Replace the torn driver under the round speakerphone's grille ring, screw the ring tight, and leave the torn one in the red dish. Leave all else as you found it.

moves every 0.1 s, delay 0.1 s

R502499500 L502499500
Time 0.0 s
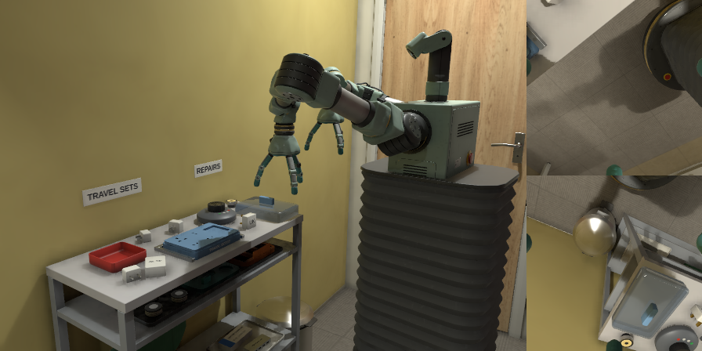C513 R559560632500600500435500424142t500418647i571541647m429541647e601518686 L516577563500600500565500576142t500582647i571459647m429459647e522499495

hold
L501498499500499500500
L500497497500497500500
L498497495501494501500
L497496493501492501500
L496496491501489501500e504504491
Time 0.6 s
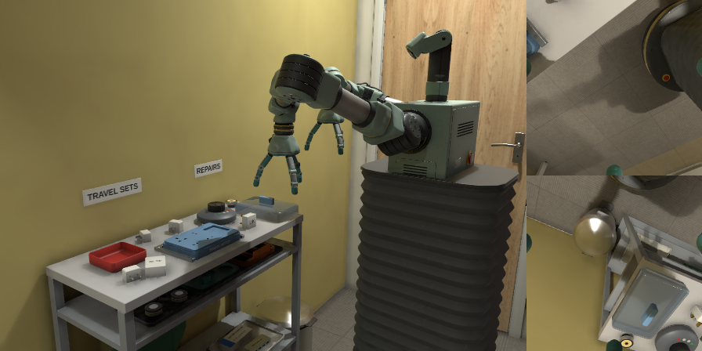C513 R560560632500600500435500424142t500418647i571541647m429541647e601518686 L515577562500600500562500578142t500582647i571459647m429459647e522500494

L496496489501486500500e506502489
L495496487502483500500e507505488
L495496485502481500500e508507485
L494496484502479500500e509508482
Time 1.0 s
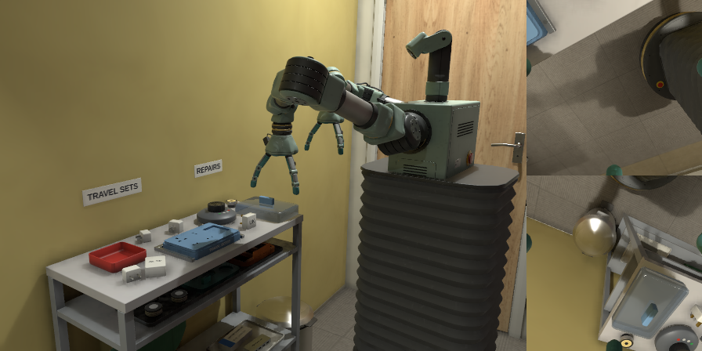C513 R559560632500600500435500424142t500418647i571541647m429541647e601518686 L513576558500600502550498586142t500582647i571459647m429459647e524501490

L494496483503477499500e509512481
L494497483503476498500e509514480
L495499484504474498500e509518480
L496501485504473497500e508521480
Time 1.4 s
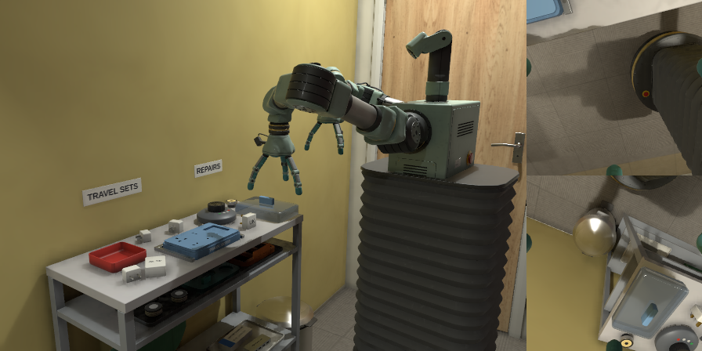C513 R560560632500600500435500424142t500418647i571541647m429541647e601518686 L511575553500600505528495596142t500582647i571459647m429459647e527505483

L498502486504471496500e507524481
L499503488505471495500e507525482
L500505490505471494500e505528485
L500506494505471493500e503531487
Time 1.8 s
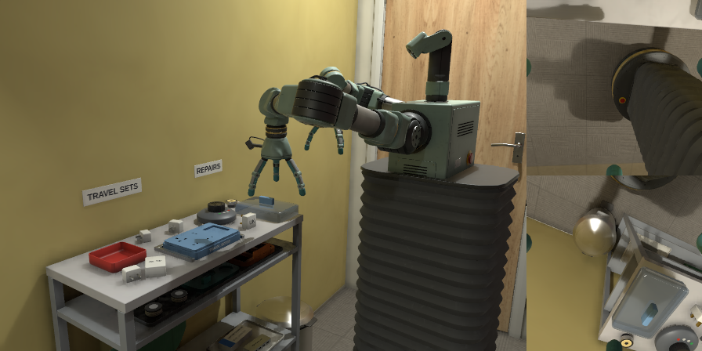C513 R559560632500600500435500424142t500418647i571541647m429541647e601518686 L510576549502599511497489599142t500582647i571459647m429459647e530512477

L501507497505471491500e500534491
L502508502504471490500e497535494
L504509506504472489500e494536499
L505509510503473489500e490538504
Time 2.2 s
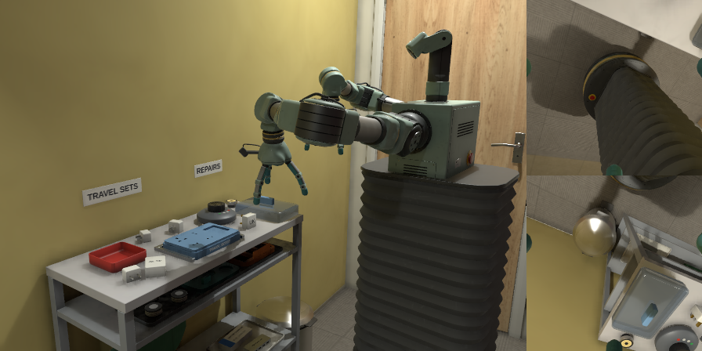C513 R560560632500600500435500424142t500418647i571541647m429541647e601518686 L510579549507598518466486593142t500582647i571459647m429459647e531522473

L505508514503475489500e488537507
L506506518502476489500e486538510
Re499500498 L506505522501478489500e483535516
L506503525500479489500e481533520
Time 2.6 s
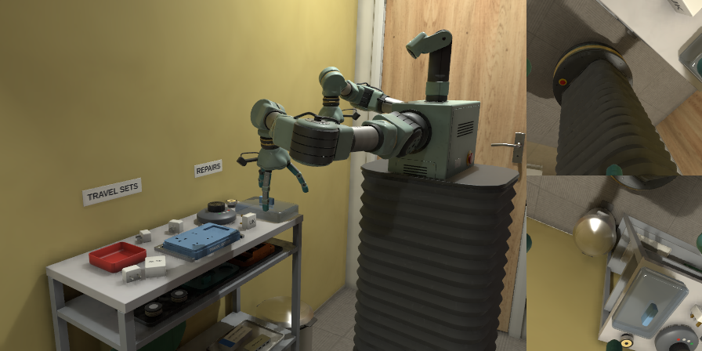C513 R559560632500600500435500424142t500418647i571541647m429541647e601518686 L511582554513596524440489579142t500582647i571459647m429459647e528532474

L506500528499480489500e478525525
L506498531497481490500e476521529
L506495532496482491500e475515534
L506493531494484493500e475510535
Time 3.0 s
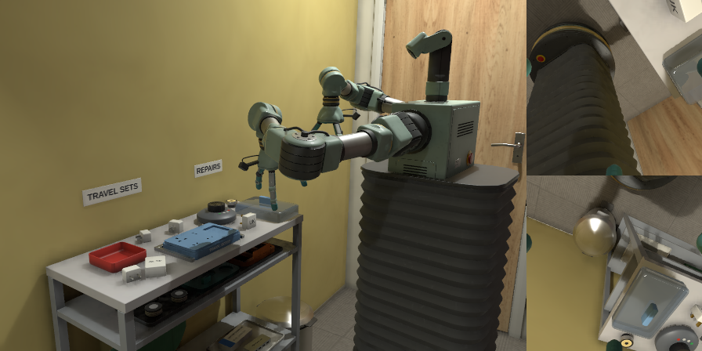C513 R559560632500600500435500424142t500418647i571541647m429541647e601518686 L512582562519595526424497565142t500582647i571459647m429459647e523541480

L506490531494484494500e476504536
L506488529493485496500e477498537
L505486528492485497500e478493537
L504484526491486499500e480488535
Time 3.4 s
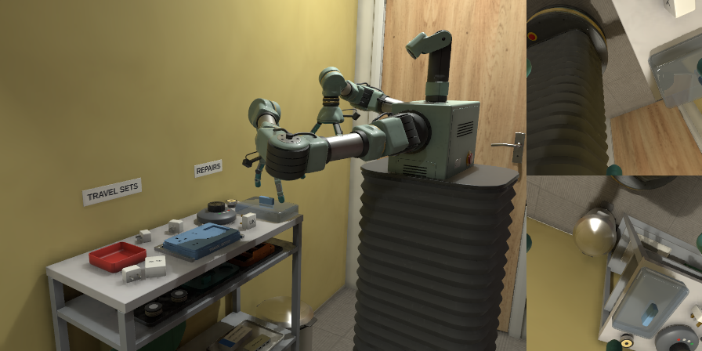C513 R559560632500600500435500424142t500418647i571541647m429541647e601518686 L513580570521595524415506552142t500582647i571459647m429459647e515543490

Re499499499 L504483524491486500500e482484535
L504482522491486502500e484481533
Re500500500 L503482519491486503500e486479531
L502481517491487504500e489475530
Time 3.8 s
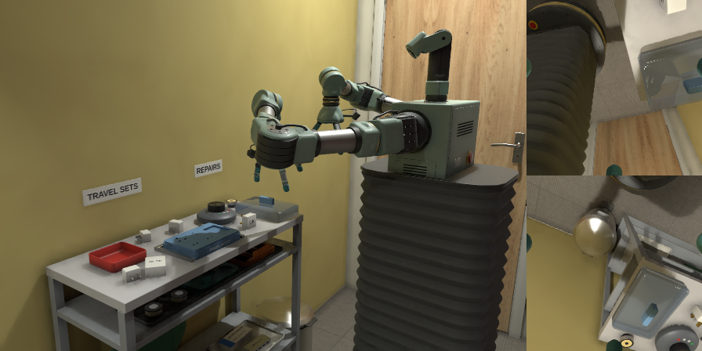C513 R559560632500600500434500424142t500418647i571541647m429541647e601518686 L514576578519597517408511538142t500582647i571459647m429459647e509539501

L501480515491487505500e490475529
L501480512492487505500e493474525
L501480510493488506500e495474522
L501482508493489506500e496476521
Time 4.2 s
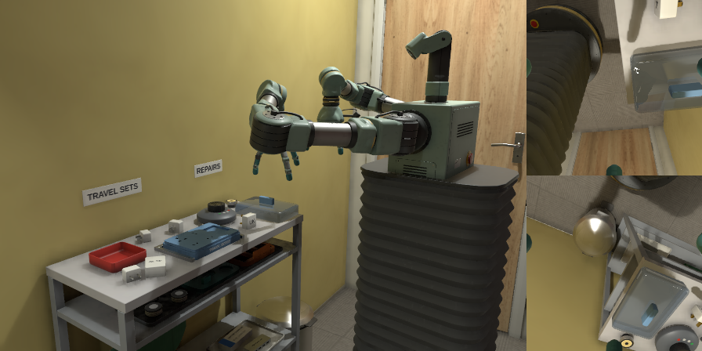C513 R559560632500600500434500424142t500418647i571541647m429541647e601518686 L513569583512599509403510522142t500582647i571459647m429459647e506531509

L500484507494490506500e498476518
L500484506495490506500
L500486505496491505500
L500487503496492505500
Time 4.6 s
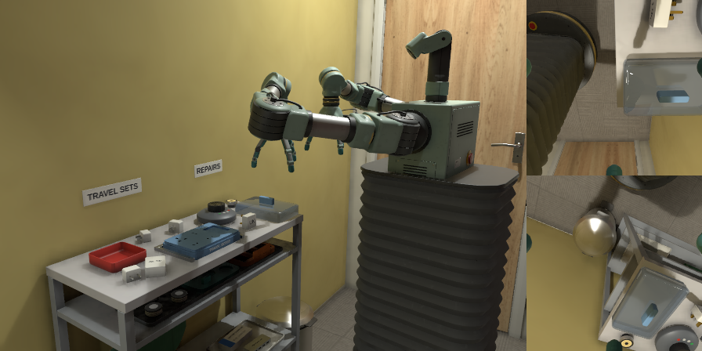C513 R560560632500600500435500424142t500418647i571541647m429541647e601518686 L513565585505600504401505510142t500582647i571459647m429459647e505524515

L500489502497494504500e500487510
L501492502497495503500e500488507
L501494501
L501496501499498501500
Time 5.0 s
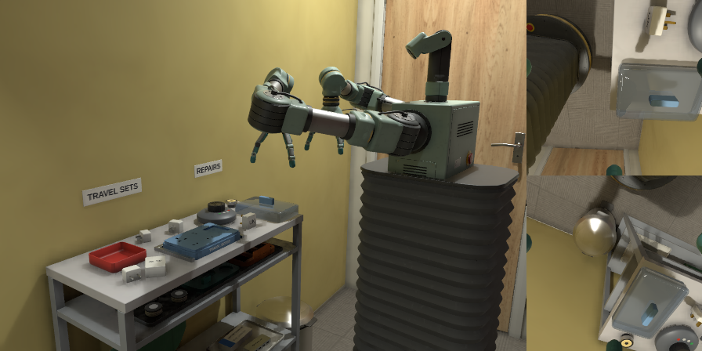C513 R559560632500600500435500424142t500418647i571541647m429541647e601518686 L512562586501600501400501503142t500582647i571459647m429459647e505519517

hold
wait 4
L503497500
L504497500
hold
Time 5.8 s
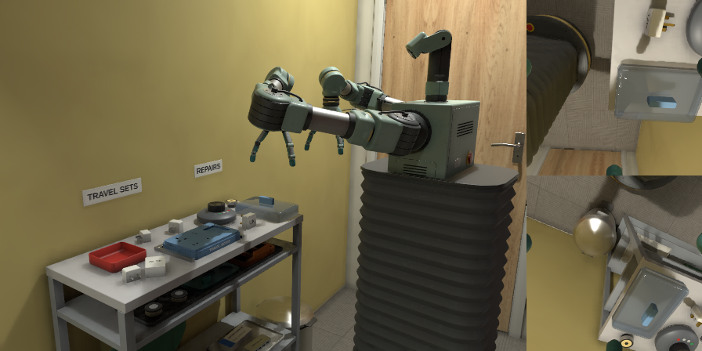C513 R559560632500600500435500424142t500418647i571541647m429541647e601518686 L512562586500600500400500502142t500582647i571459647m429459647e505518518

hold
hold
hold
B501503501
B503510503
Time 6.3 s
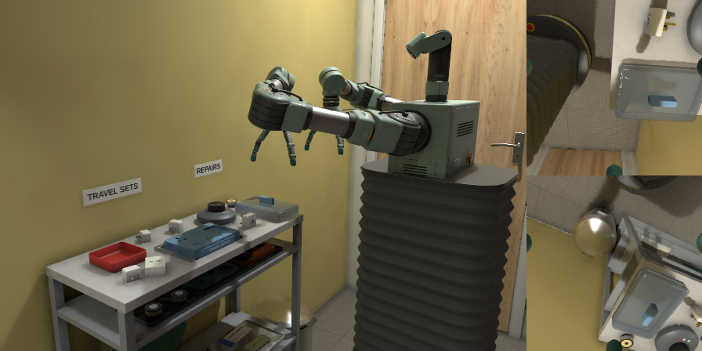C513 R560560632500600500435500424142t500418647i571541647m429541647e601518686 L513561586500600500400500502142t500582647i571459647m429459647e505518518

B506522506
B510534509
B513545512
B515553515
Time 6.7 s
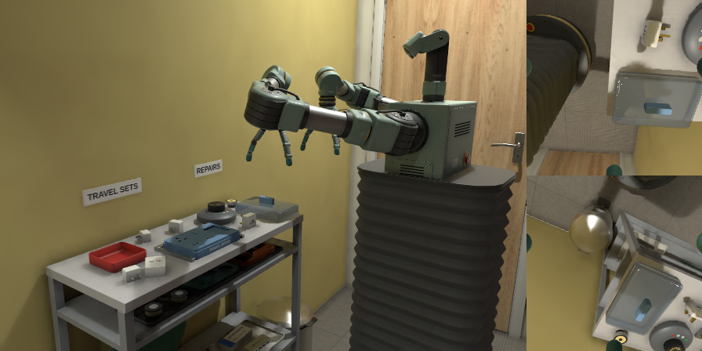C513 R554560628500600499436499424142t500418647i571541647m429541647e593518681 L507561581500600499400500500142t500582647i571459647m429459647e500518512

B516559516
B517561517
R503498500 B517561517
B516558517
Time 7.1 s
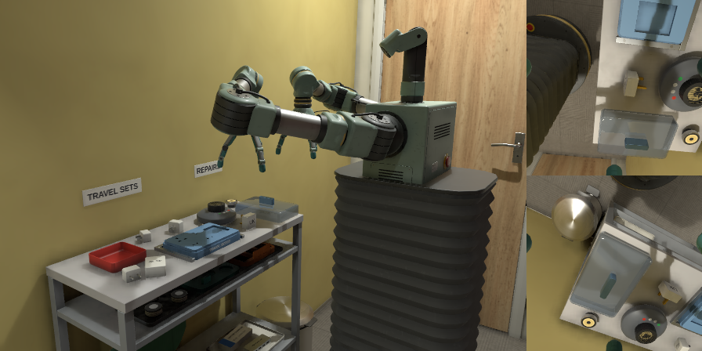C513 R530560610500600500439500421142t500418647i571541647m429541647e569518666 L486562561501600500400501496142t500582647i571459647m429459647e483518493

B514552515
B512544512
B510535509
B507524506
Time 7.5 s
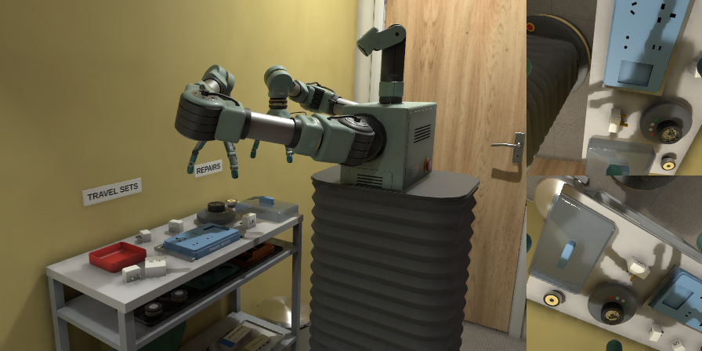C513 R512560594501600500442500418142t500418647i571541647m429541647e547518651 L470562544501600500400501492142t500582647i571459647m429459647e468518474

hold
hold
hold
hold
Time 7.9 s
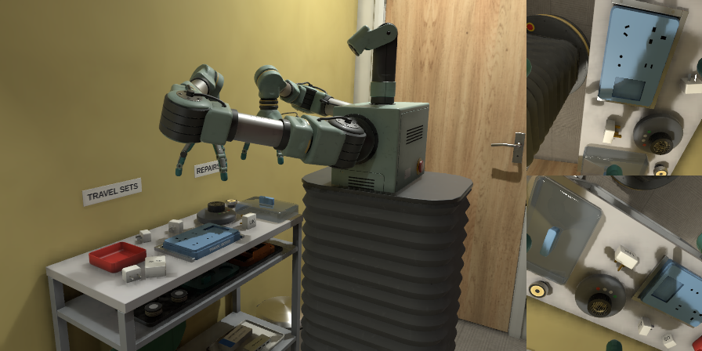C513 R505560588501600500443500418142t500418647i571541647m429541647e541518647 L464561537501600500400501491142t500582647i571459647m429459647e464518469

hold
hold
hold
hold
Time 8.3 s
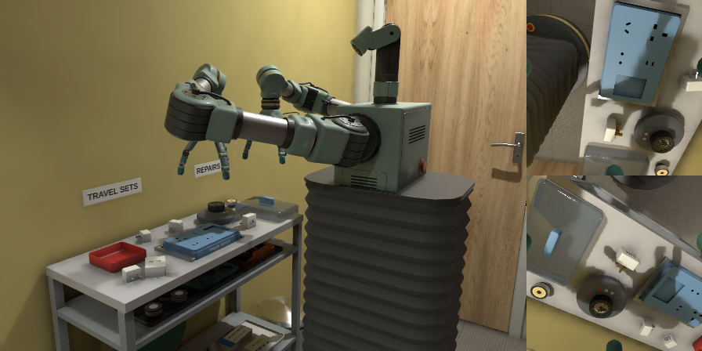C513 R505560589500600500443500418142t500418647i571541647m429541647e541518647 L464561537500600500400500491142t500582647i571459647m429459647e464518469

hold
hold
hold
hold
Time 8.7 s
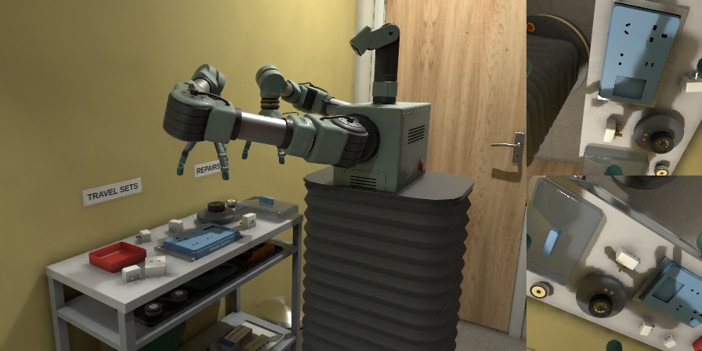C513 R505560589500600500443500418142t500418647i571541647m429541647e541518647 L464561537500600500400500491142t500582647i571459647m429459647e464518469

hold
R492503503500505500500t500507500i494496500m506496500 L503507498t500492500i493504500m507504500
R482508506500511501500t500512500i490494500m510494500 L505516497t500488500i489506500m511506500
R465515511500515501500t500511500i490494500m510494500 L507528496t500489500i490506500m510506500
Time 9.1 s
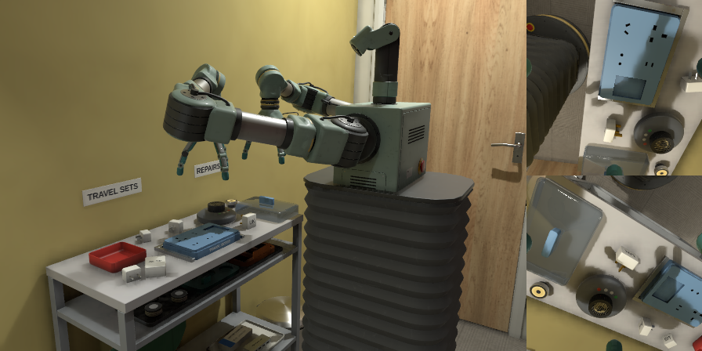C513 R505560589500600500443500418142t500420647i569540647m431540647e541518647 L464562537500600500400500491142t500580647i569460647m431460647e464518469

R452521513500517501500t500509499i491495499m509495499 L508535494t500491500i491505500m509505500
R442526516500518500500t500506500i491495500m509495500 L507534494t500494500i490506500m510506500
R438529517500518500500t500505500i490495500m510495500 L506528494t500495500i490506500m510506500
R438533517501518500500t500506500i490494500m510494500 L505517497t500495500i491505500m509505500
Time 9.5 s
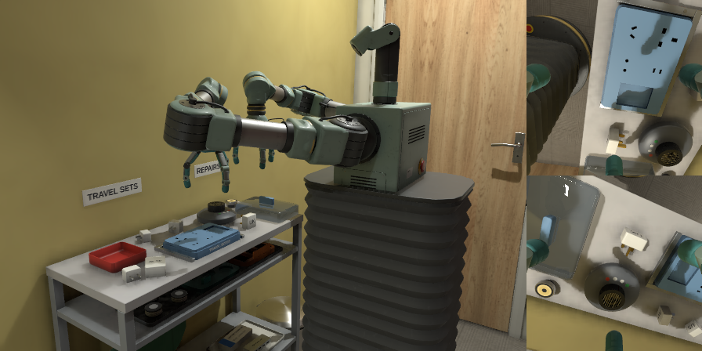C513 R492566592500600500430500429115t500433647i556532647m444532647e537521644 L466571536500600500400500491115t500566647i556467647m444467647e464524466

R439536518501518501500t500507500i490494500m510494500 Lt500493500i490506500m510506500
R443540517501518501500t500508500i490494500m510494500 L503502500t500492500i490506500m510506500
R448541515500518502500t500508500i491495500m509495500 Lt500492500i490506500m510506500
R459537512500518501500t500508500i496498500m504498500 Lt500492500i490506500m510506500
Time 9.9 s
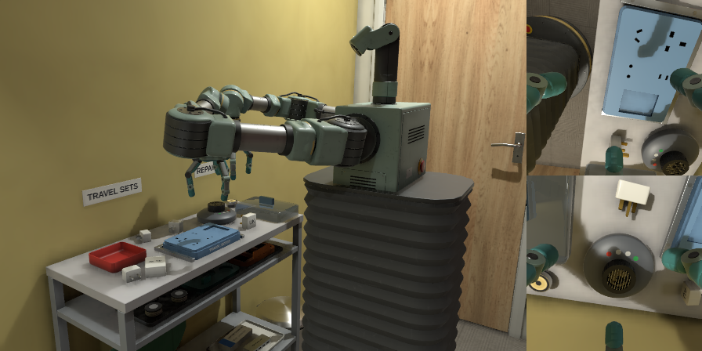C513 R472577597501600500417501444092t500441647i545526647m455526647e531527635 L467576535500600500400500491091t500559647i544474647m456474647e464526465

R471530509500517501500t500508500i496498500m504498500 Lt500492500i491505500m509505500
R484519505501512501500t500509500 Lt500491500i495503500m505503500
Rt500501500i495497499m505497499 Lt500489500i496502500m504502500
Rt500512498i482490495m518490495 Lt500488500
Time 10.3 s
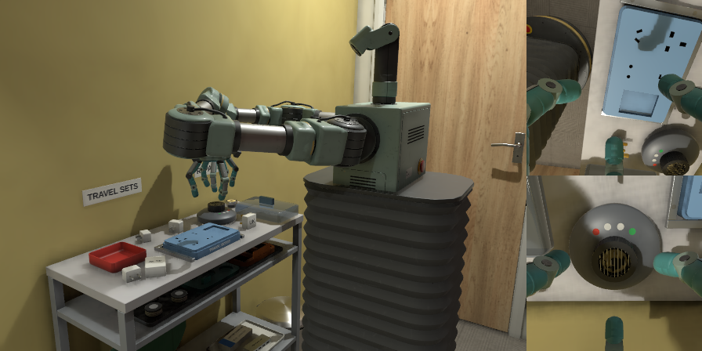C513 R461588600501600500409501459077t500451647i539523647m461523647e526534627 L466576535500600500400500491069t500549647i534480647m466480647e464526465

R501499501500501501500t500504499i496498499m504498499 Lt500493499i488507497m512507497
Rt500502500i504502501m496502501 Li499501500m501501500
Lt500498500
R502499500 Lt500499500i505497501m495497501
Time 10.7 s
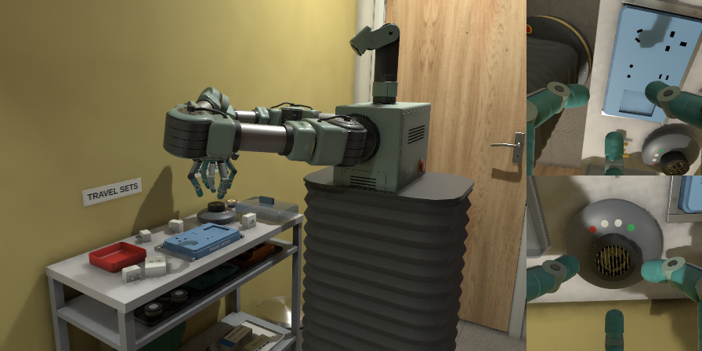C513 R460589600500600500408500461061t500458646i532519645m468519645e526534626 L467576535500600500400500491051t500538646i527484646m473484646e464526465

hold
R502503500500501500500t500501500i500500501m500501500
R502511501500503500500i499500500m501500500
R501521501500505500500i499500500
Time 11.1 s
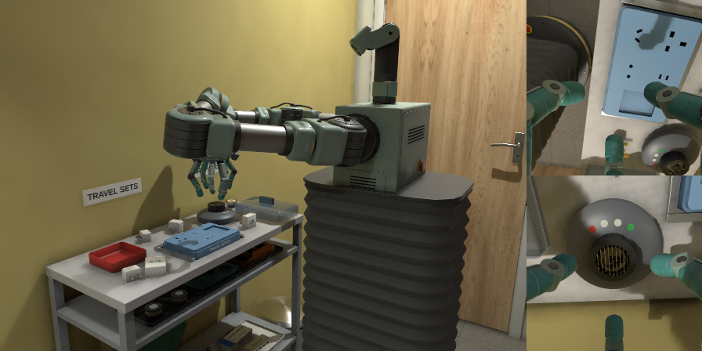C513 R460589600500600500408500462071t500456646i537522647m463522647e526534626 L467576535500600500400500491058t500537646i532482647m468482647e464526465

R501530502500507500500t500501500
R501532502500506500500
R502529502500505500500
R502524501
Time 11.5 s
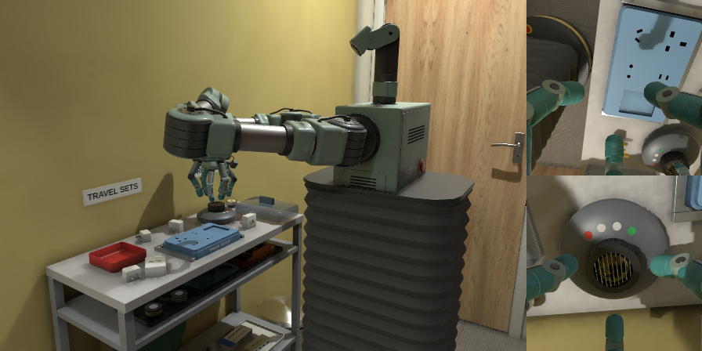C513 R460597600500600500405500467069t500457646i537521647m463522647e526540626 L467576535500600500400500491058t500537646i532482647m468482647e464526465

R502520500
R502515500t500508500i493495500m507495500
Rt500504499i495497499m505497499
Rt500515497i481489495m518489495
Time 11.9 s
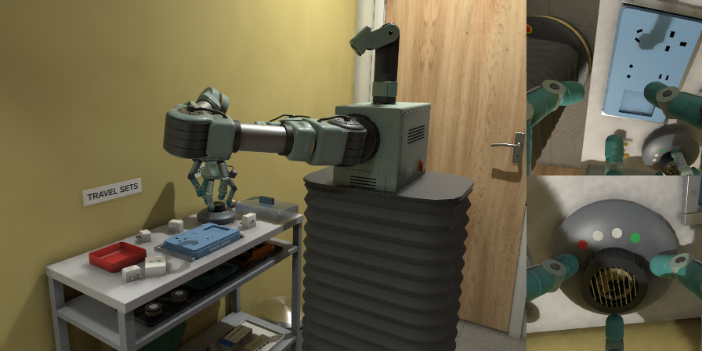C513 R460604601500600500405500470066t500459647i536521647m465521647e526545626 L467576535500600500400500491058t500537646i532482647m468482647e464526465

Rt500505500i495497500m504498500
Rt500499501i499500501m500500501
Rt500512497i484490494m516491495
Rt500525490i469482483m531482484
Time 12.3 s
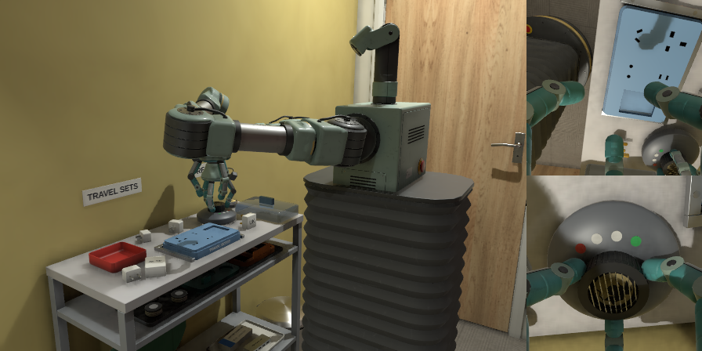C513 R460605601500600500405500470054t500465646i530517647m470517646e526545626 L467576535500600500400500491058t500537646i532482647m468482647e464526465

Rt500530487i463478477m537479478
Rt500527489i466480481m533481481
Rt500525490i468481483m531482483
Rt500524491i470481484m530483484
Rt500523491i471482485m530484485
Rm529484485
Rt500522491
Rm528484486
Rt500522492
hold
R503497501
R504497501
hold
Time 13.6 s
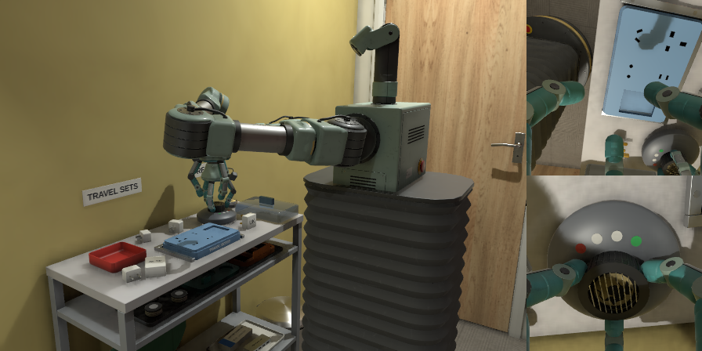C513 R460605601500600500405500470051t500466646i529517646m471516646e526545626 L467576535500600500400500491058t500537646i532482647m468482647e464526465

hold
hold
R503501500
R502505500500499501500
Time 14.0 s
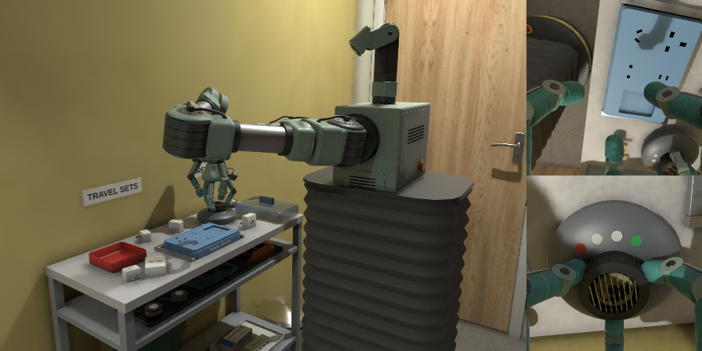C513 R460605601500600500405500470051t500466646i529517646m472517646e526545626 L466576535500600500400500491058t500537646i532482647m468482647e464526465

R502505500500494500500
R502505500500487500500
R502505500500482500500
R502505501500479500500i473480486m530486486
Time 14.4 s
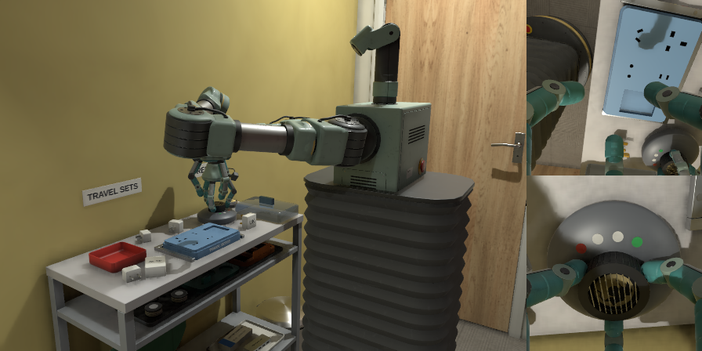C513 R460605601500600500406500467051t500466646i528518646m471516646e526546626 L467576535500600500400500491058t500537646i532482647m468482647e464526465

R502505501500478500500
R502505501500478500500
R502505501500483500500i474479486m532488485
hold
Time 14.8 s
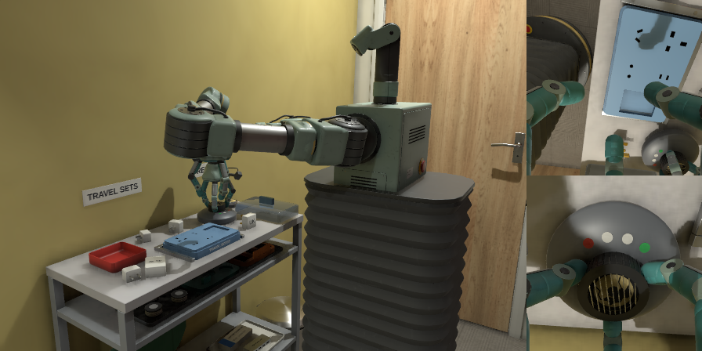C513 R460605601500600500415500447051t500466646i527518645m470515646e526545626 L467576535500600500400500491058t500537646i532482647m468482647e464526466

hold
hold
hold
R502504500500478500500
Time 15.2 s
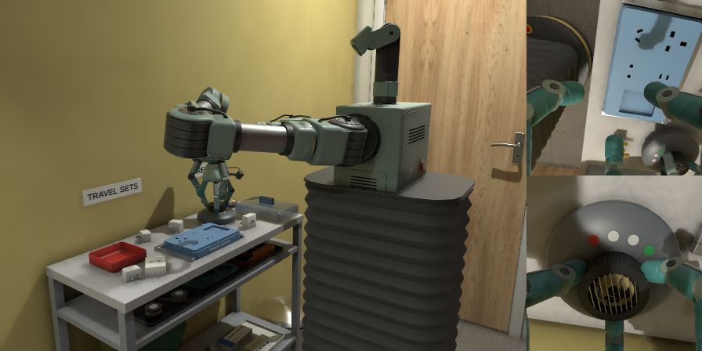C513 R460605601500600500420500440051t500466646i529517646m472517645e526544626 L467576535500600500400500491058t500537646i532482647m468482647e464526466

R502504500500456500500
R502503500500437500500
R503503500500429500500
R503503500500426500500t500523491i470481485m529484486
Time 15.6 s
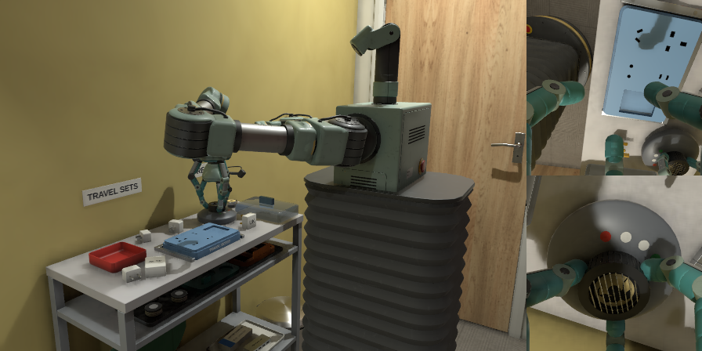C513 R460605601500600500437500422051t500466646i529516646m473517645e526543626 L467576535500600500400500491058t500537646i532482647m468482647e464526466

R503502500500425500500
R503502500500425500500e499497498
R502501501500425500500
R502501501500425500500
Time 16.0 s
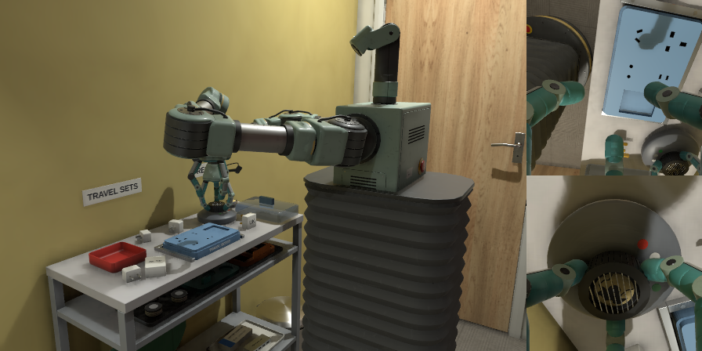C513 R460605601500600500518500402051t500466645i530516646m473517645e526540626 L467576535500600500400500491058t500537646i532482647m468482647e464526465

R502501501500426500500
R502500501500426500500
R502500501500426500500
R502500501500425500500
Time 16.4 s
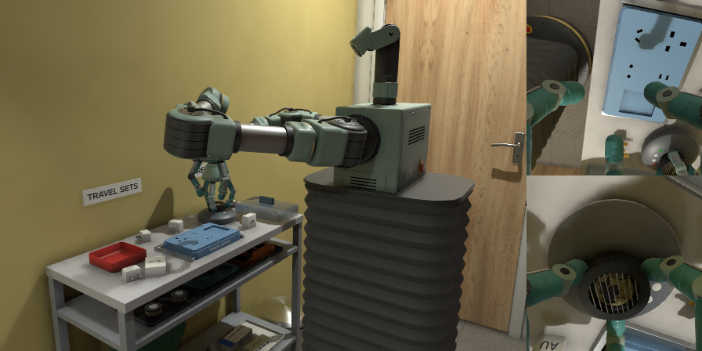C513 R460605601500600500577500436051t500466645i530517646m473518645e526538626 L467576535500600500400500491058t500537646i532482647m468482647e464527466

R502499501500425500500i470482485m528483486
R502499501500425500500
R502500501500426500500
R501500501500426500500
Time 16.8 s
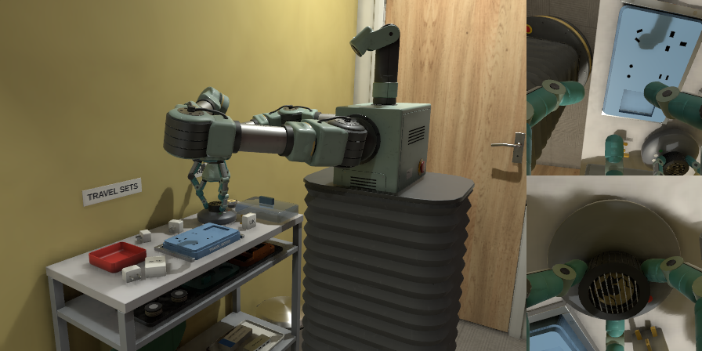C513 R460605601500600500600500509051t500466645i529517646m472517645e526535626 L467576535500600500400500491058t500537646i532482647m468482647e464527466

R501500501500426500500
R501500500500426500500
R501500500500426500500
R501500500500426500500
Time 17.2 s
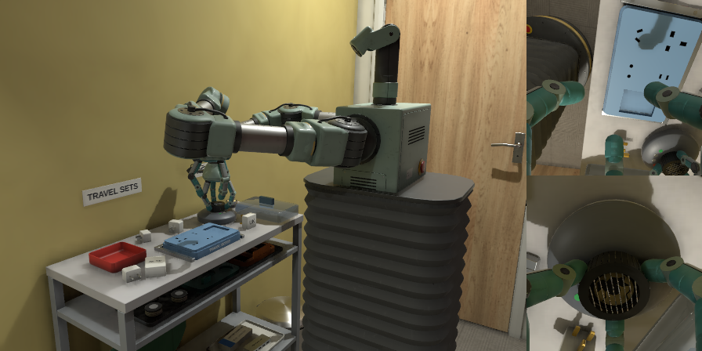C513 R460605601500600500556500583051t500466645i529517646m472517645e525533625 L467576535500600500400500491058t500537646i532482647m468482647e464527466

R501500500500426500500
R501500500500426500500
R502500500500426500500
R502500500500426500500
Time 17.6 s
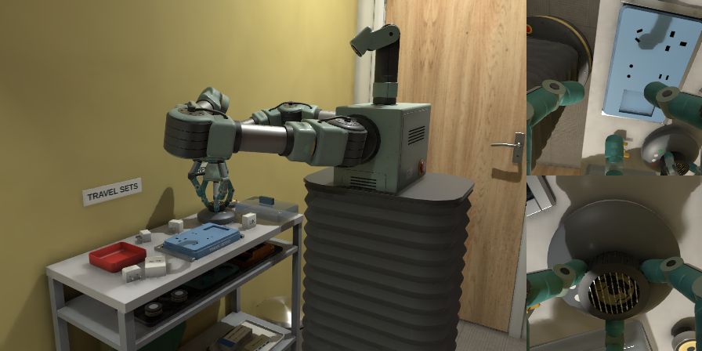C513 R460605601500600500481500598051t500466645i529517646m472517645e525532625 L467576535500600500400500491058t500537646i532482647m468482647e464527465

R502500500500430500500t500517494i477486490m523488490
R502500500500448500500t500506499i492495498m508496498
Rt500499500i500501500m499500500
Rt500498500i501501500m498501500
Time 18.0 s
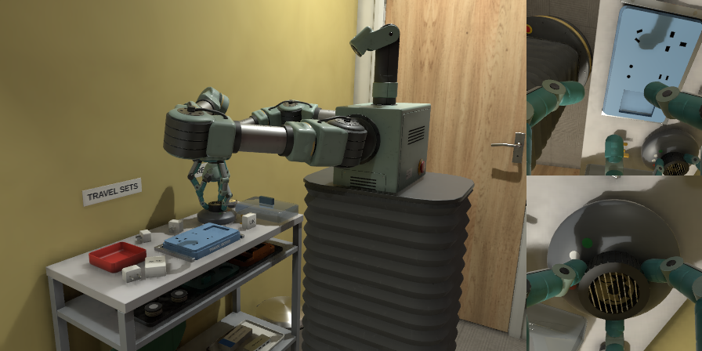C513 R460605601500600500424500565051t500466646i529517646m472517646e525530625 L466576535500600500400500491058t500537646i532482647m468482647e464527465

Rt500497500i502501500m497501500
R502500499500499500500t500497500i503501500m497502500
Rt500497500i503501500
Rt500499500i503501500m498502500
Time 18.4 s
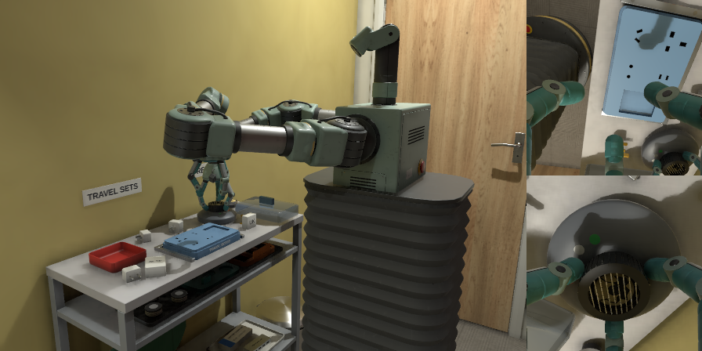C513 R460605601500600500414500551057t500463646i531519646m469518646e525530625 L466576535500600500400500491058t500537646i532482647m468482647e464527465

Rt500499500i502501500m498501500
Rt500499500
Rt500498501m498501501
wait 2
R502498501500523500500i501500500e498507498
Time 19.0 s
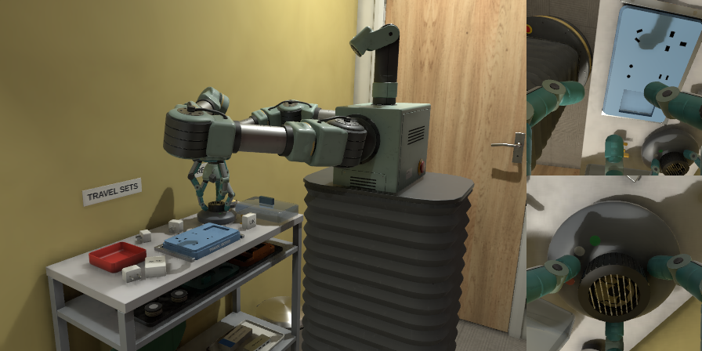C513 R460605601500600500414500551065t500459647i535520646m465521647e525530625 L467576535500600500400500491058t500537646i532482647m468482647e464527465

R502498501500546500500
R502498501500567500500
R502498500500575500500
R502497500500578500500
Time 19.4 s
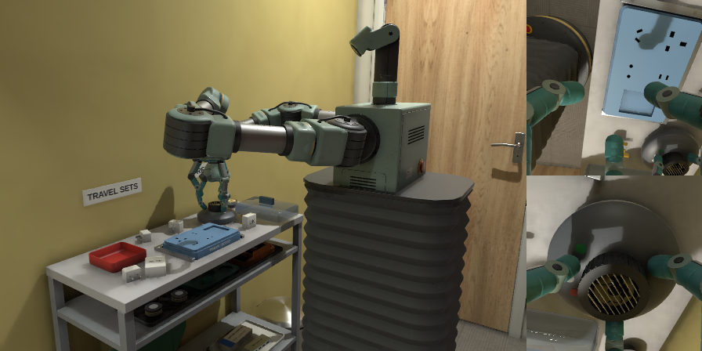C513 R460605601500600500445500583066t500459647i535520646m465521647e525531625 L467576535500600500400500491058t500537646i532482647m468482647e464526465

R502497500500579500500
R502497500500579500500
R502497500500579500500
R502497500500579500500
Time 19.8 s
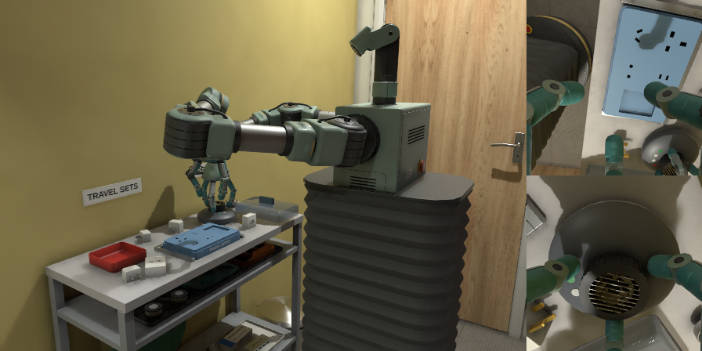C513 R460605601500600500525500597066t500459647i535520646m465521647e525532625 L467576535500600500400500491058t500537646i532482647m468482647e464526465

R502498500500579500500
R502498500500578501500e499509500
R502499500500578500500
R502499501500578500500
